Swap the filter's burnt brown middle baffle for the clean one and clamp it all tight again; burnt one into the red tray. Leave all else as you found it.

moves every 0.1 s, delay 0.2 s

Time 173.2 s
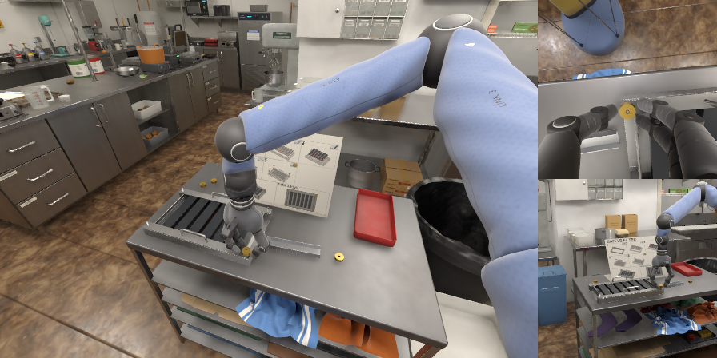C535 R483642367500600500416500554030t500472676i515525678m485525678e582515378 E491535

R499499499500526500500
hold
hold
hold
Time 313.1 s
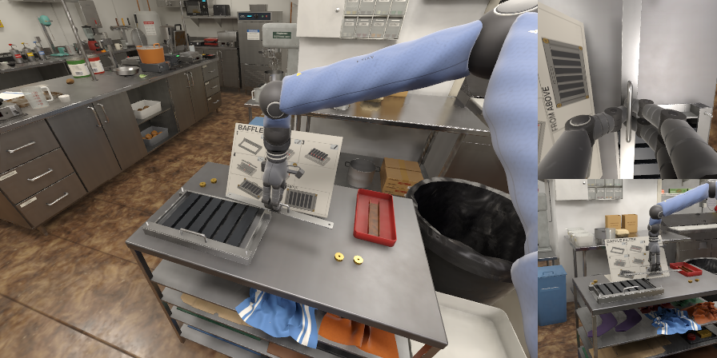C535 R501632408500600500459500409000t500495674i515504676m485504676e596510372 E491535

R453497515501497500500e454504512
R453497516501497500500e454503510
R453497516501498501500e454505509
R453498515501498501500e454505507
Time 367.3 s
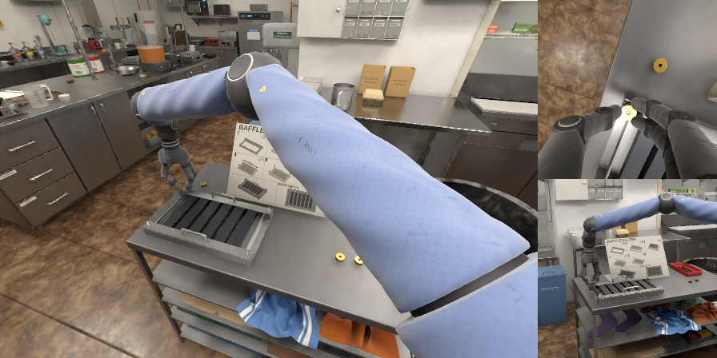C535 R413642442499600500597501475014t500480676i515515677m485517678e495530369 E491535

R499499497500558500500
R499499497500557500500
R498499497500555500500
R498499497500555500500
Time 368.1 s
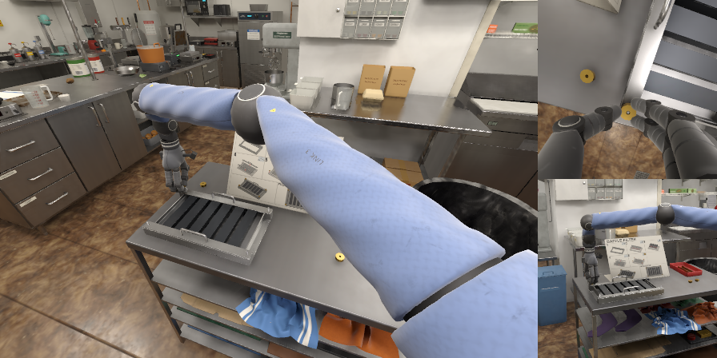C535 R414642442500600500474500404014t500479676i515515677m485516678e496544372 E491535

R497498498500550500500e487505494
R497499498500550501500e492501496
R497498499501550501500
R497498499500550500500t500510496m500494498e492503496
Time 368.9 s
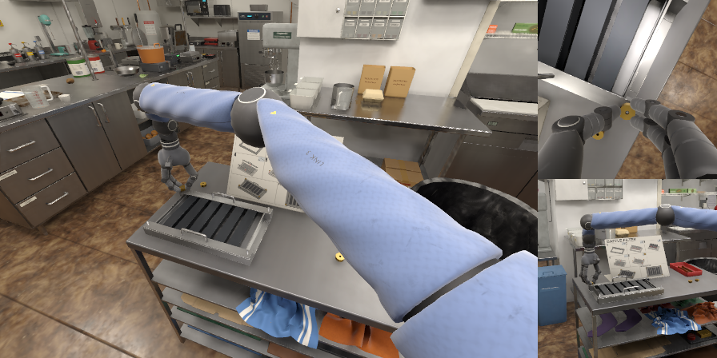C535 R414643442500600499401500515013t500478676i515514677m485515677e495545372 E491535

R498498499501550501500e493505497
R498498499501549501500e496501498
R498498499501548501500e494500497
R498498499500549501500e491504496
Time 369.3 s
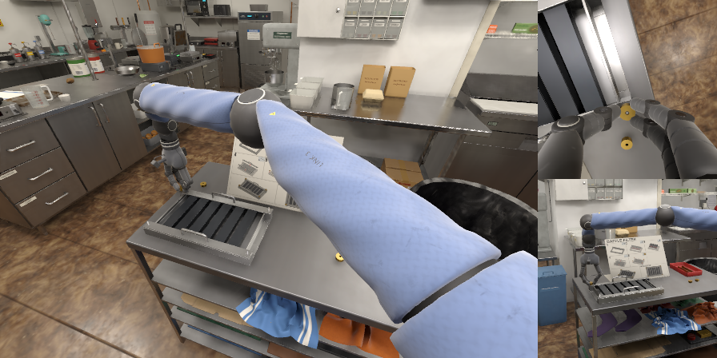C535 R414642442500600500435500576014t500478676i515513677m485515677e495544371 E491535

R498498499500550501500e493503497
R499498499500550501500
R499498499501539500500e493505497
R499498499500520500500
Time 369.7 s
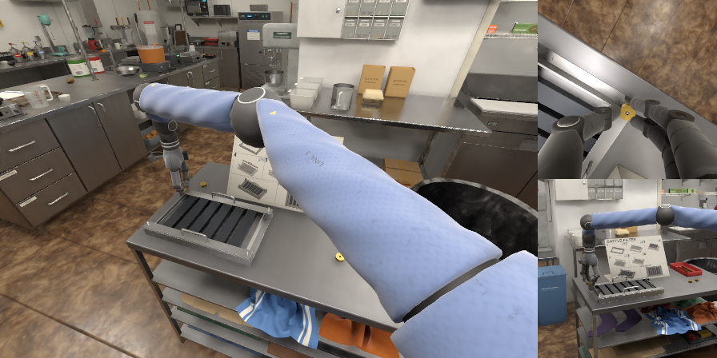C535 R414642442500600499501501600014t500478676i515514677m485515678e495545372 E491535

hold
hold
hold
R499498499501497500500t500505498i500498499m500497499
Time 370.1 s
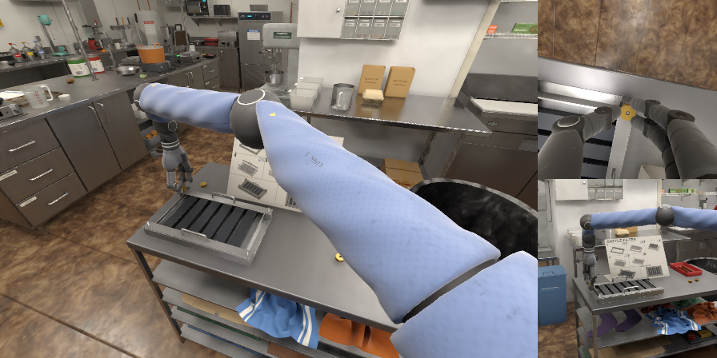C535 R414643442500600499519501598014t500479676i515514677m485516678e495545371 E491535

R499498499501491500500t500499500i500499500m500499500e495496497
R499498499501473500500t500498500i500501500m500502500
R499498499500456500500t500497500i500503500m500503500
R499498499500448500500t500497500i500504500m500504500
R499498498500445500500t500495500i500508500m500508500e493489495
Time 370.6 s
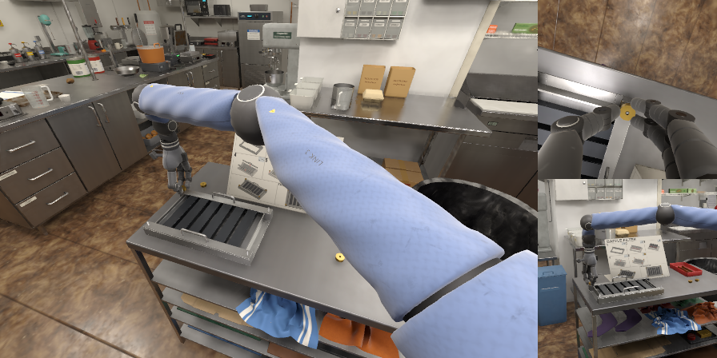C535 R413643442500600500494500600017t500476676i515515677m485517678e495542371 E491535

R500498498500445500500t500495500i500508501
R501498498500444500500
R501499498500444500500t500501500
R501499499500443500500t500503500i500502500e492485493
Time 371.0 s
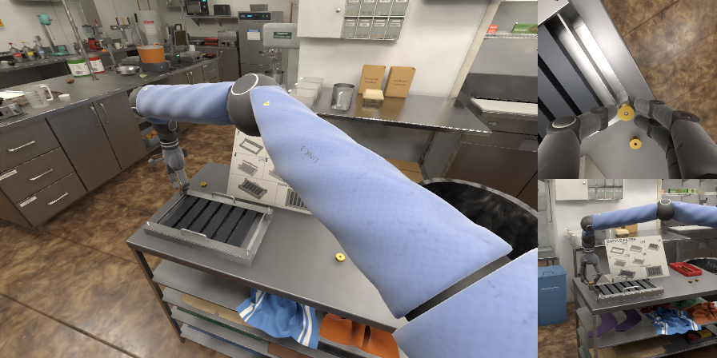C535 R413642442500600499425500566030t500471676i515523678m485524678e494536370 E491535

R500499498500444500500
R500497499501443500500
R501498499501444500500
R501498499500443500500
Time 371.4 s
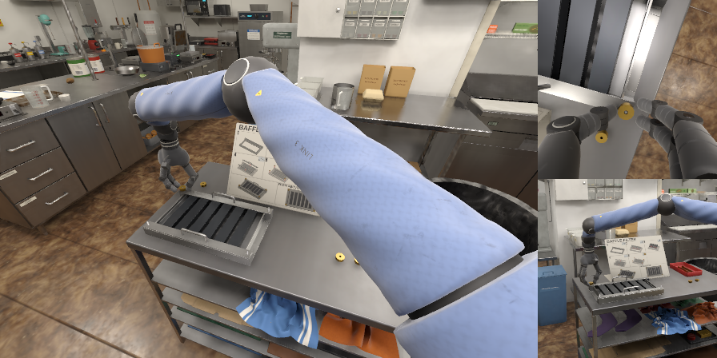C535 R413642442500600500400500490030t500473676i515525678m485525678e493527367 E491535

R501498498500444500500
R500498498500444500500e490484490
R501499498500446500500
R501498499500450500500
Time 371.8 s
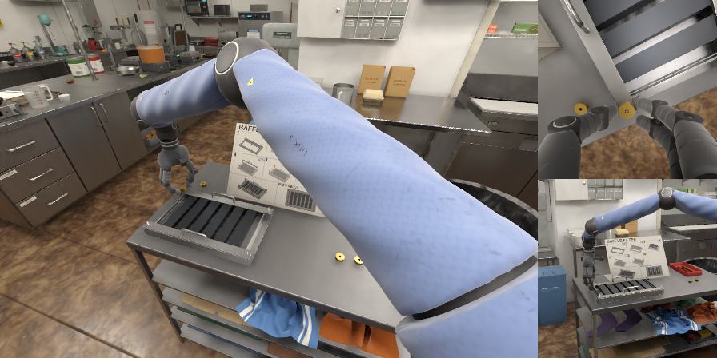C535 R413642442500600500432500427030t500473676i515525678m485525678e492521365 E491535

R500498499500452500500
R500498499500452501500
R500499499500451501500
R501499499500451500500
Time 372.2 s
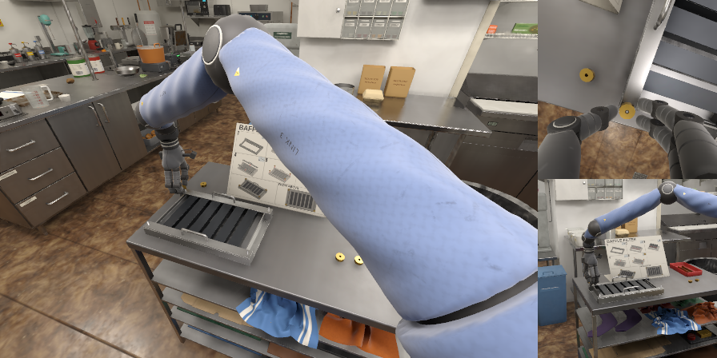C535 R413642442501600500501500400030t500473676i515525678m485525678e488515361 E491535

R500499498500451500500
R500498498500451500500
R500498499500451500500
R500499499500452500500
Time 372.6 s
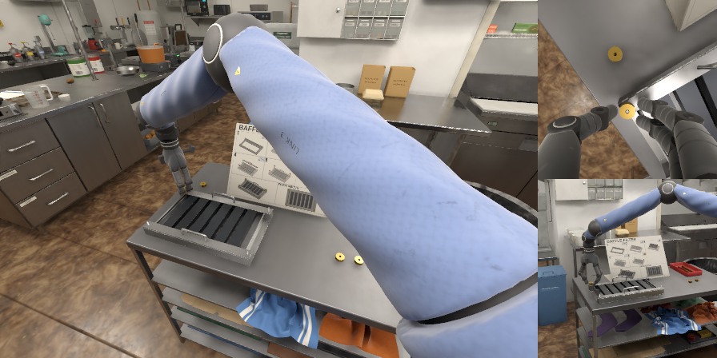C535 R413642442500600500573500431030t500473676i515525678m485525678e489514361 E491535

R500499499500451500500
R501499499500451500500
R500498499500451500500
R500498499500451500500
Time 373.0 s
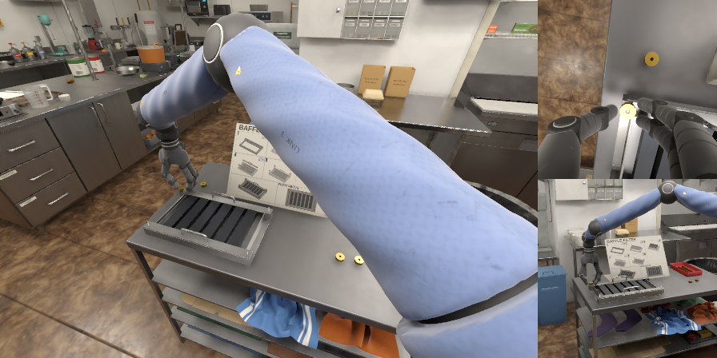C535 R413642442500600500600500495030t500473676i515525678m485525678e489514361 E491535

R500499498500451500500
R500499498500451500500
R500499499500450500500
R500498499500451500500
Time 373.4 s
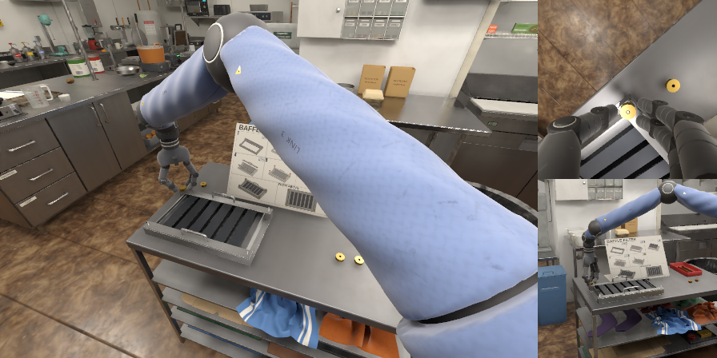C535 R413642442500600500579500561030t500473676i515525678m485525678e489514361 E491535

R500499499500460500500
R500498499500478500500
hold
hold
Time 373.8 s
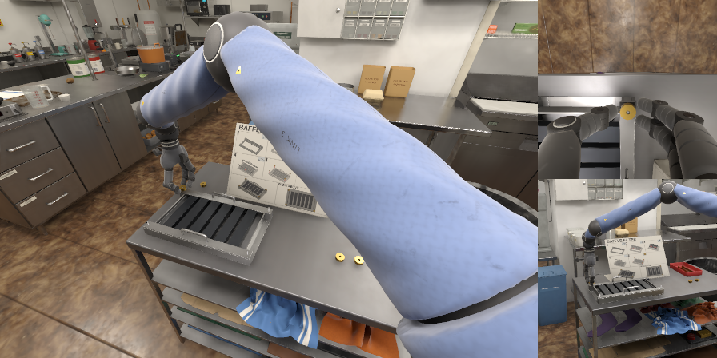C535 R413642442500600500529500596030t500473676i515525678m485525678e489514361 E491535

hold
R501499499t500504500i500496500m500495500
hold
R501499498500501500500t500504500i500496500
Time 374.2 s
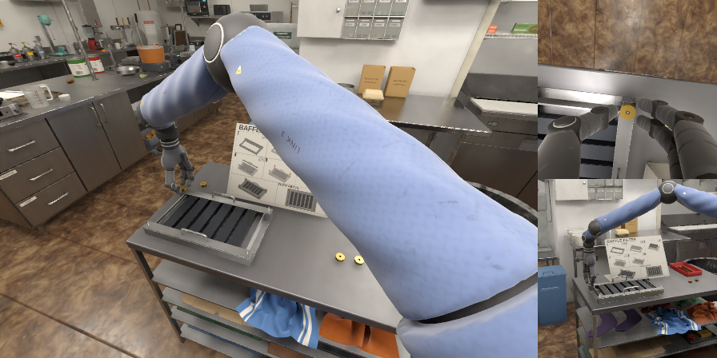C535 R413642442500600500527500596028t500474676i515525678m485525678e489514361 E491535

R500499498t500499500i500495500m500495500
R500499499500502500500m500495500
R500499499500503500500i500496500m500495500
R500499499500505500500i500495500m500495500
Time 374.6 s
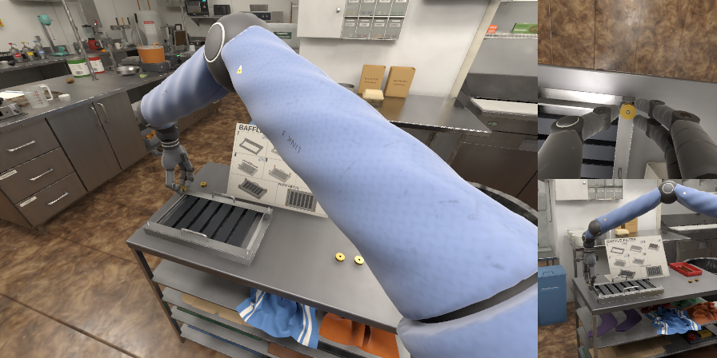C535 R413642442500600500529500596021t500475676i515519678m485519678e489514362 E491535

R500499498500509500500m500500499
R499499498500521500500t500502499i500499499m500498499e503520508
R500499498500535500500t500506498i500497498m500495498
R501500499500547500500t500510497i500493497m500490497
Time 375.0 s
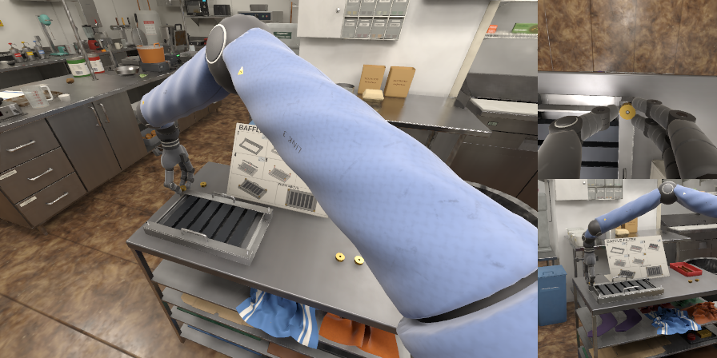C535 R413642442500600500544500590020t500475676i515517678m485518678e491517363 E491535

R500499498500555500500t500510497i500493497
R500499498500557500500i500493498m500492497
R500499499500557500500m500492497
R500499499500557500500
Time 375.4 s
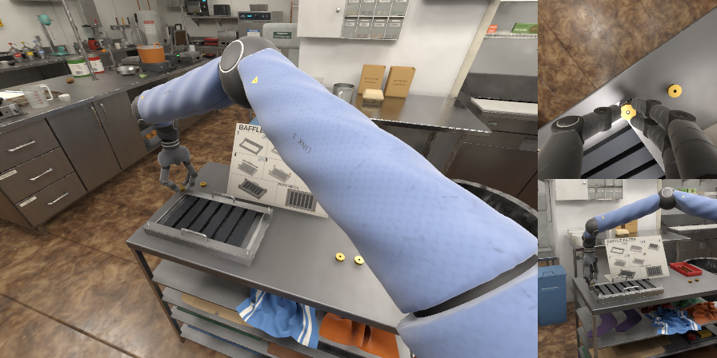C535 R413642442499600500593501537014t500479675i515515677m485516678e494524367 E491535

R500499498500557500500
R500499498500557500500
R500499498500557500500
R500499498500556500500
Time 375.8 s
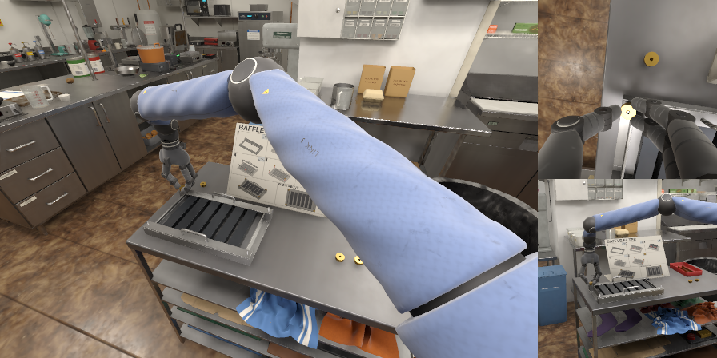C535 R413642442499600500590501456014t500479675i515515677m485515678e496532370 E491535

R500499498499555500500
R499499498499554500500
R499499498500554500500
R499499497500553500500
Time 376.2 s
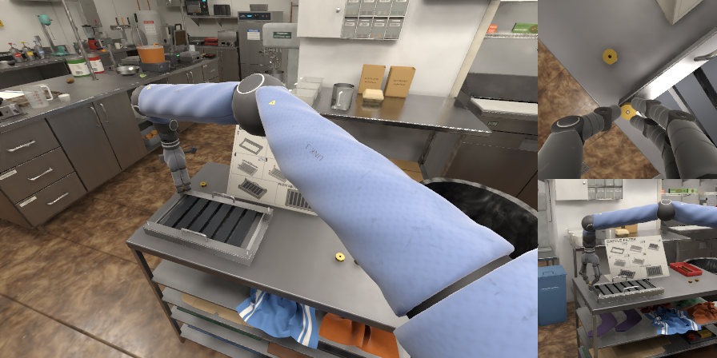C535 R414642442500600500531500405014t500479675i515515677m485515678e496540371 E491535

R499499498500553500500
R499499498500552500500e490510496
R499499498500551500500e491505496
R499499498500550500500e491505496
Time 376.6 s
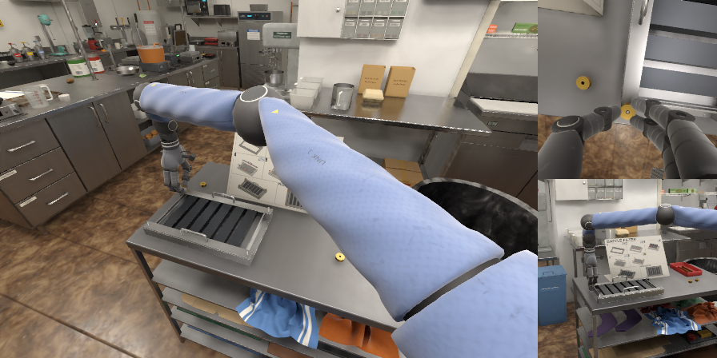C535 R414642442500600500456500410013t500479675i515515677m485515677e496544372 E491535

R499499498500550501500e493505497
R499499498500549501500e493504497
R499499498500550500500e492502496
R499499498500549500500
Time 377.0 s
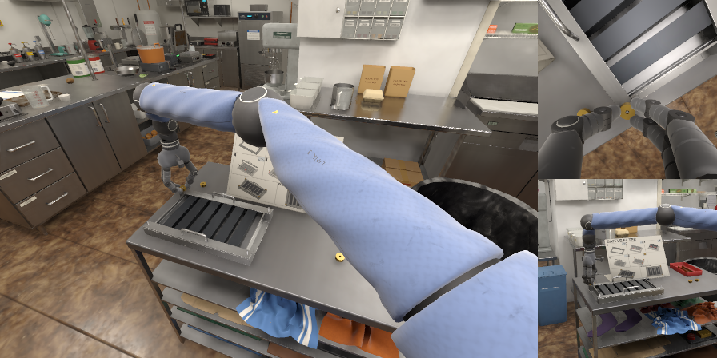C535 R414642442500600500408500461014t500478675i515514677m485514677e496544372 E491535

R499499498500550500500e493506497
R499499499500550501500e493504497
R499498499500550501500e494501497
R499499498500550501500t500510497m500495498e493504497
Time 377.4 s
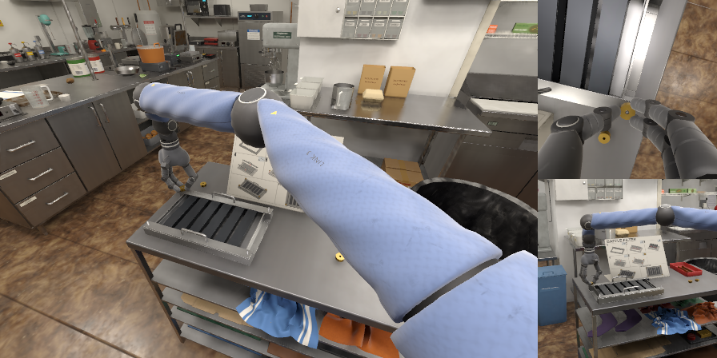C535 R414643442500600500405500532014t500478675i515514677m485514677e495545371 E491535

R499499498500549500500e493505497
R499499498500549500500e493505497
R499499498500550500500e494504497
R499498499500550501500e496502498
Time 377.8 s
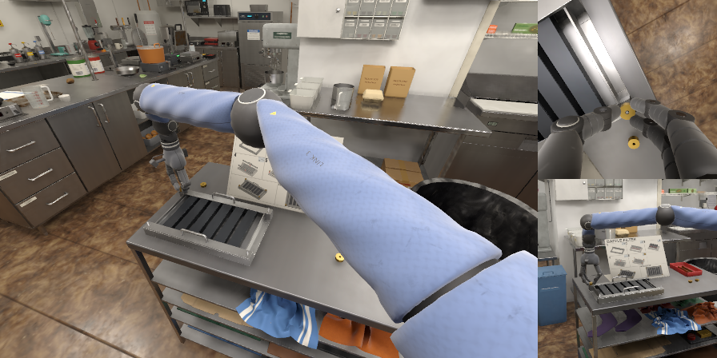C535 R414643442500600500442501582013t500478676i515514677m485515677e495545371 E491535

R499499499500550501500
R499499499500538500500e495505498
R500499498500519500500
hold
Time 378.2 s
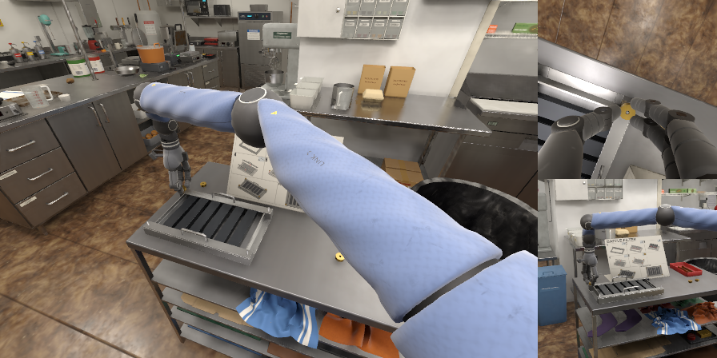C535 R414642442500600499514501599013t500479676i515514677m485515677e495545372 E491535

hold
R499499499501497500500t500507497i500495498m500495498
R499499499501491500500t500502499i500498499m500498499e492499496
R500499499500474500500t500499500i500501500m500501500
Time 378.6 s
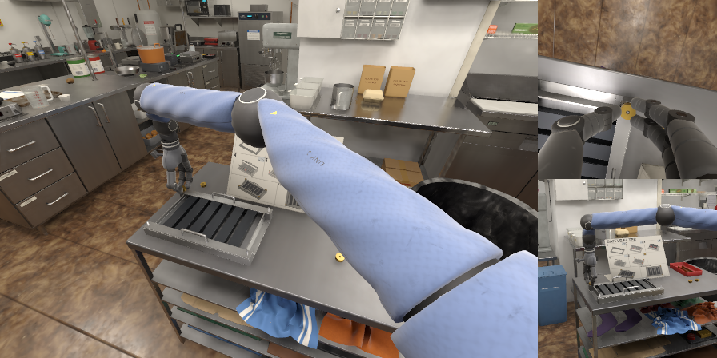C535 R414643442500600499519501598013t500479676i515515677m485515677e496545372 E491535

R499499499500456500500t500498500i500502500m500503500
R499499499500447500500t500497500i500503500m500504500e493490495
R500499498501447500500t500496500i500504500m500504500
R500498498501448500500t500495500i500508500m500508500
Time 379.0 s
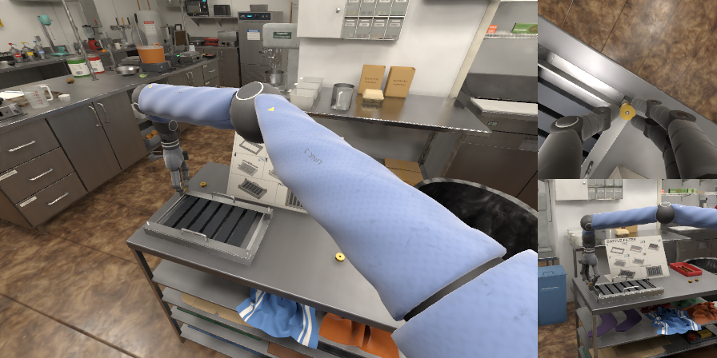C535 R413643442500600499475501597018t500476676i515516677m485517678e495542371 E491535

R501498499500448500500t500495501
R501498499500447499500t500498501i500506501
R501499498500447499500t500502501e492486493
R500499498500448500500
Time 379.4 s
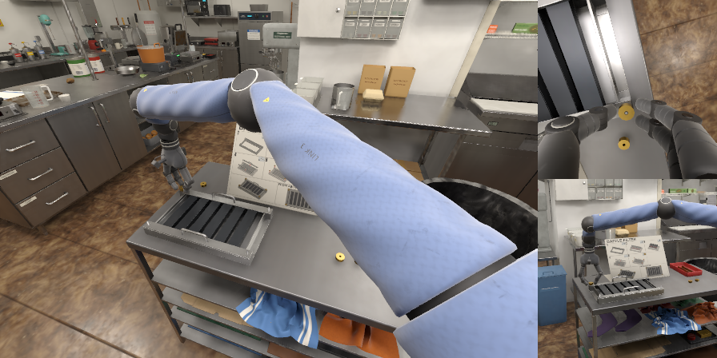C535 R413642442500600500415500553031t500471676i515523677m485525678e495535370 E491535

R500497499500448500500t500502500
R500498499500448500500
R501499498500448500500
R501498499500449500500
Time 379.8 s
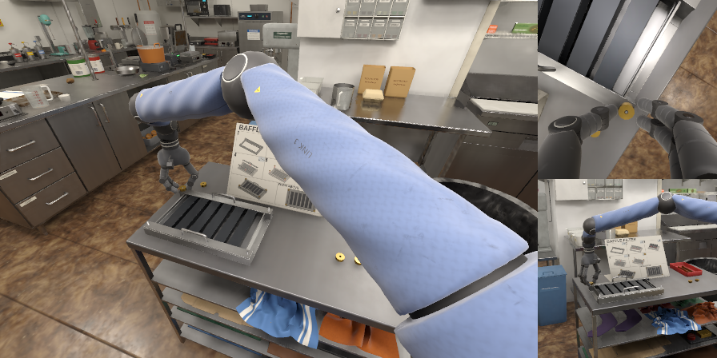C535 R413642442500600500402500478030t500473677i515525678m485526678e493528368 E491535

R500498499500448500500e493485491
R500498499500447500500
R501498498500448500500
R501498499500448501500
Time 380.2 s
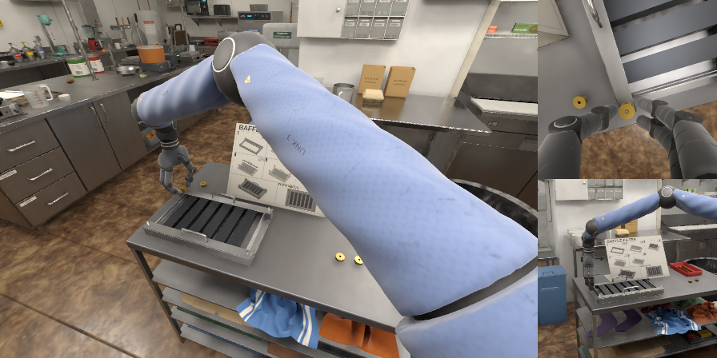C535 R413643442501600500451500413030t500473677i515525678m485526678e490518363 E491535

R500498499500450501500
R500498499500451501500
R500499498500450500500
R501499499500450500500
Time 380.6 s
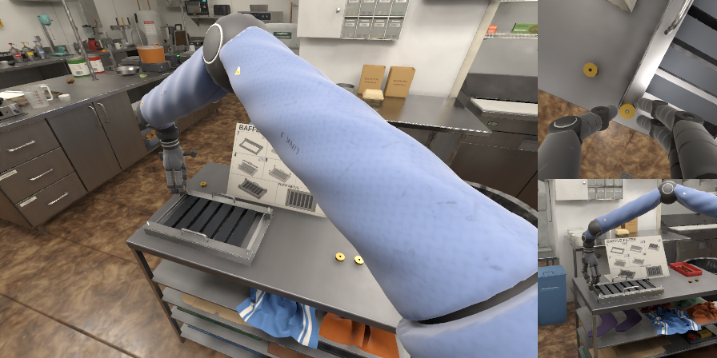C535 R413642442500600500515500401030t500473677i515525678m485526678e489514361 E491535

R500499499500450500500
R500499499500450500500
R500499498500450500500
R500499498500461500500
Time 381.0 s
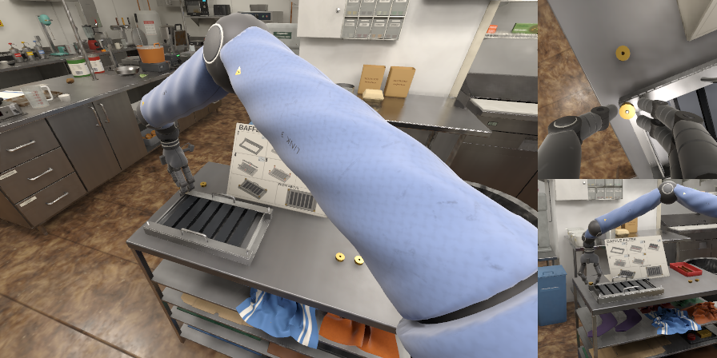C535 R413642442500600500582500443030t500473677i515525678m485526678e489514361 E491535

R500498499500481500500
hold
hold
hold
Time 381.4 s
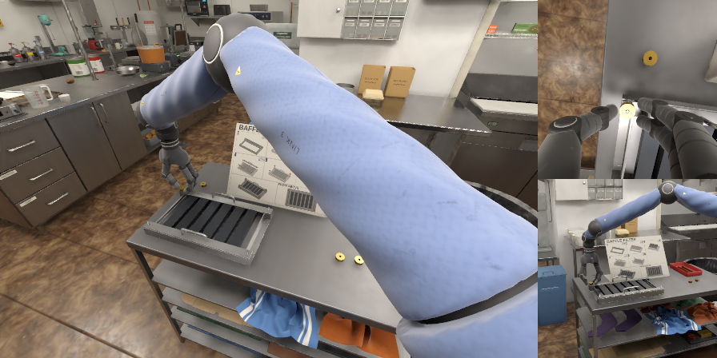C535 R413642442500600500597500475030t500473677i515525678m485526678e489514361 E491535

R500499499t500505500i500494500m500496501
R499499499e502512504
R499499499500501501500t500505500i500494500m500495500
R500499500t500505500i500494500m500494500
R500498500501502500500t500501500i500494500m500494500
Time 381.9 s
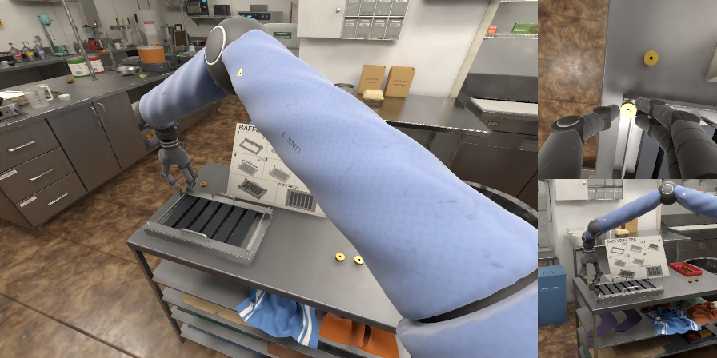C535 R413643442500600500597500474022t500477677i515520678m485523678e490516363 E491535

R500498499501503500500i500499500m500495500e497511503
R500499499500505500500t500502499i500497499m500499499e499513504
R500499499500509500500t500510497i500492497m500495498e498513503
R500499499500522500500t500516494i500487495m500489496
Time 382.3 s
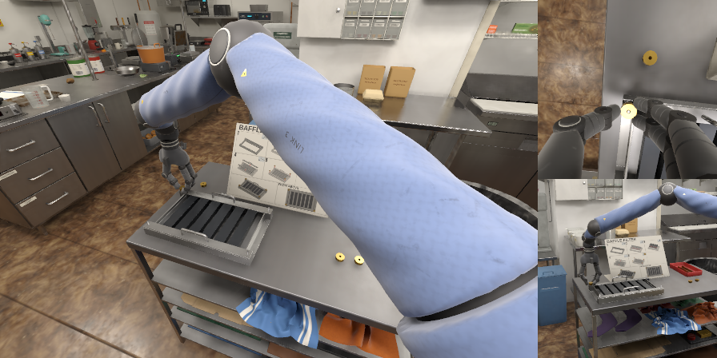C535 R413643443499600500595501470019t500478677i515519679m485519679e491517364 E491535

R500499498500535500500i500487495m500489496
R500499498500546500500t500515494i500487495m500489496
R500499498500551500500t500517493i500486494m500489496
R500499498500554500500t500519492i500484494m500489495
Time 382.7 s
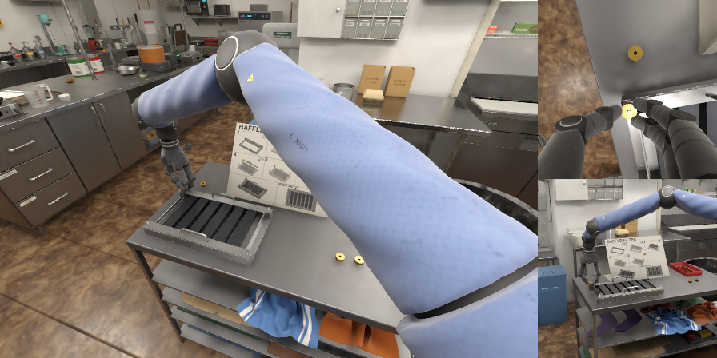C535 R413642443499600500572501431014t500480677i515518678m485516678e493522366 E491535

R500499498500555500500m500488495
R500499497500555500500i500484494
R499498497500554500500m500489496
R499498497500554500500
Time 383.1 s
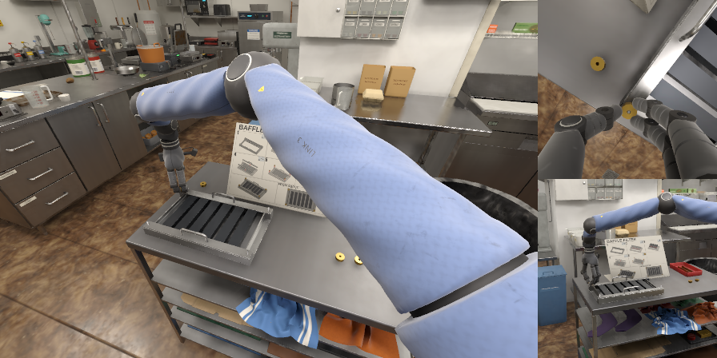C535 R413642443500600501502501400013t500480676i515517678m485515677e495530369 E491535

R498499497500555500500
R498499497499555500500e491519498
R498498497499555501500
R498498497500555501500
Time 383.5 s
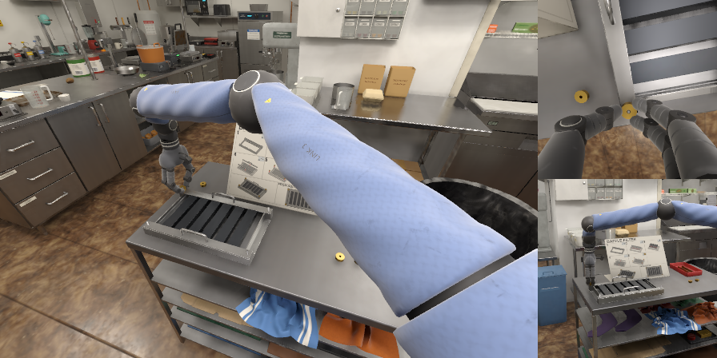C535 R414642443500600500430500428013t500480677i515516678m485515677e495537370 E491535

R498499497500554500500
R497498498500552500500
R497498498500551500500e490512496
R497498498500550501500
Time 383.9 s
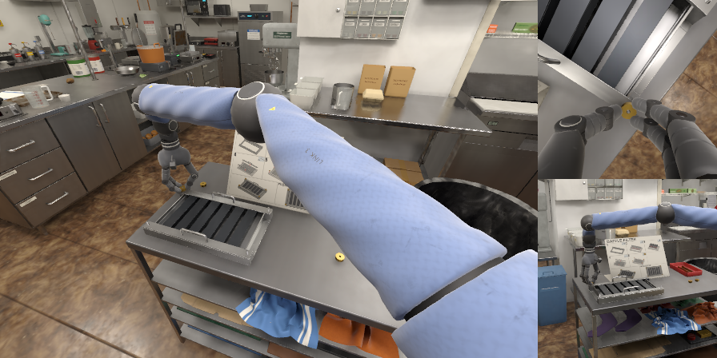C535 R414642442501600500400501498013t500480677i515516678m485514677e495543371 E491535

R497498498500550501500e491505496
R497498499500551501500e491504496
R497498499500550500500e492501496
R497498499500550501500
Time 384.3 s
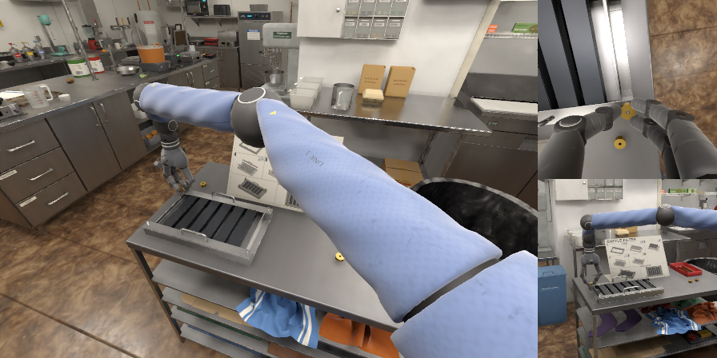C535 R414643442501600499418501558013t500480677i515515678m485515677e495545371 E491535

R498498499501550500500t500520491i500488495e494503497
R498498500501550500500
R498498500500550501500e493504497
R498498500500546501500e496501498
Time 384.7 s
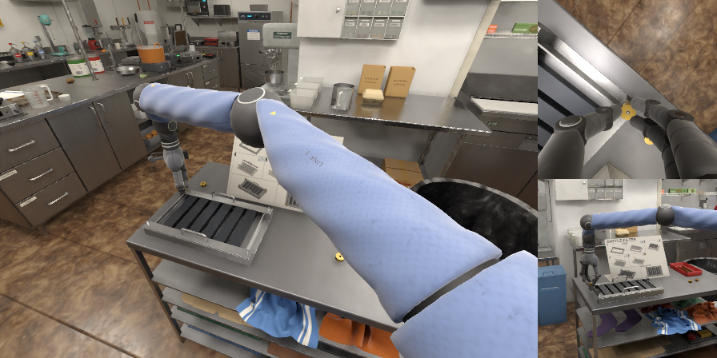C535 R414643442501600499487501599012t500480677i515514678m485515677e494545371 E491535

R499498500501530500500
hold
hold
R499498500500500501500
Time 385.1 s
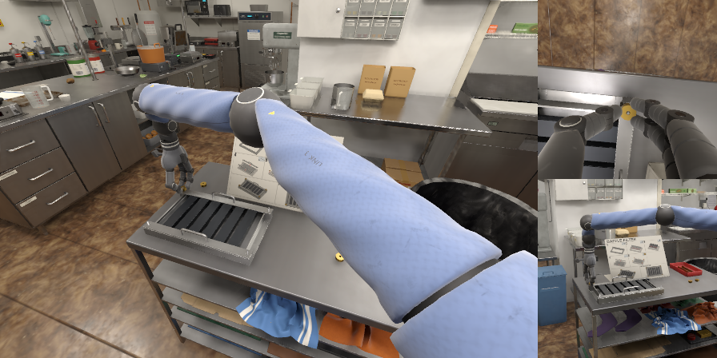C535 R414643442501600499531500595012t500480676i515514678m485516677e494544371 E491535

Rt500515494i500492497m500491497
Rt500505498i500497499m500497499
R500497500t500499500i500501500m500501500
Rt500498500i500502500m500502500
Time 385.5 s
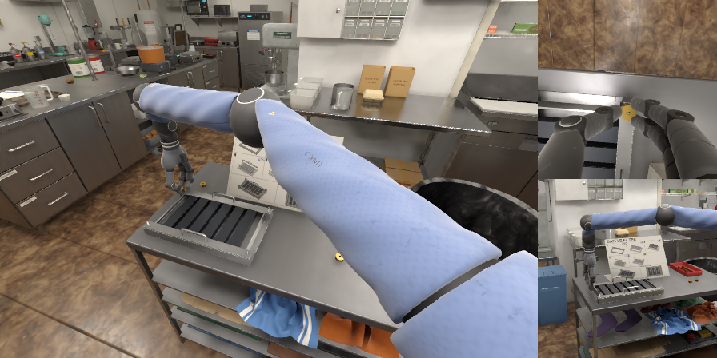C535 R413643442500600499531501595013t500480676i515514678m485516677e495545371 E491535

Rt500497500i500504500m500503500e494500497
Rt500497500i500505500m500504500
Rt500493499i500510500m500508500
hold
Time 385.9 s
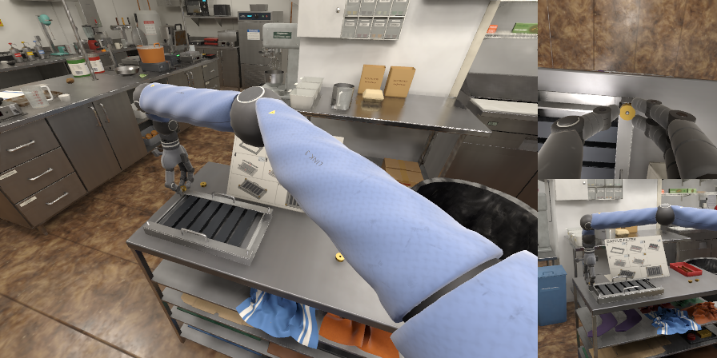C535 R413642442500600499531501595020t500475677i515518678m485519678e495544371 E491535

Rt500498500
R500499498i500503500
hold
hold
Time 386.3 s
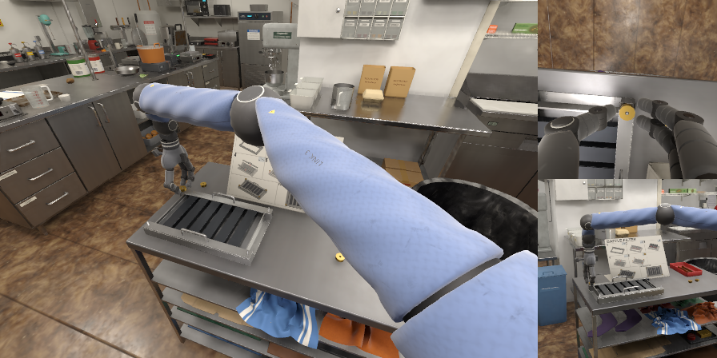C535 R413642442500600499531501595032t500472676i515526678m485526678e495544371 E491535

Re494501497
hold
R501497498
R501491498e493495496
R501484499500498500500e494486495
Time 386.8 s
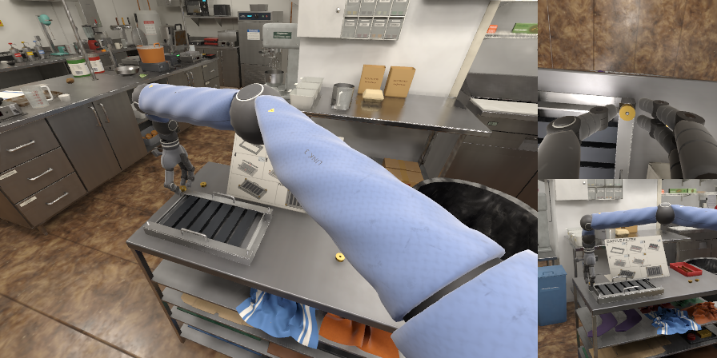C535 R413642442500600499531501595032t500472677i515526678m485526678e495542371 E491535

R503481502501491500500
R506482504500482500500
R510489510500470500500
R511495514500458500500
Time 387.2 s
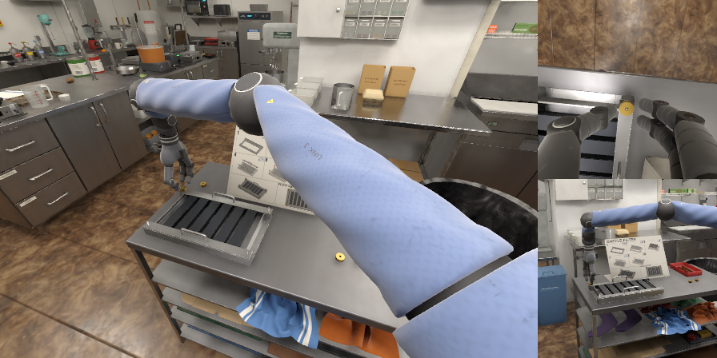C535 R414637443500600500522500597032t500472677i515526678m485526678e495535370 E491535

R513499516500452499500e488497493
R514498516500451499500
R514497515501453499500
R512499513501457500500
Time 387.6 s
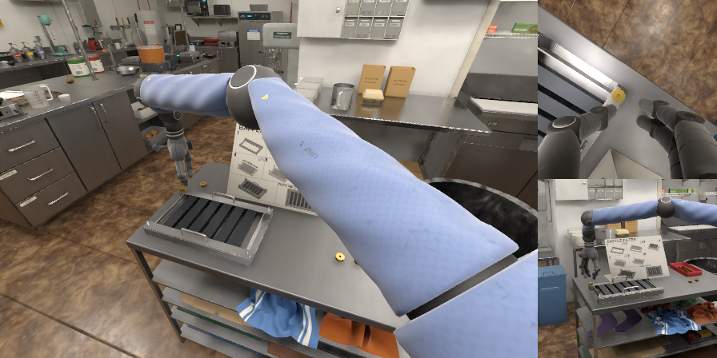C535 R418635449500600499472501596032t500472677i515526678m485526678e494533369 E491535

R512499513500459500500
R513499515500454500500
R513503515501452500500
R512515512501458500500e497514501
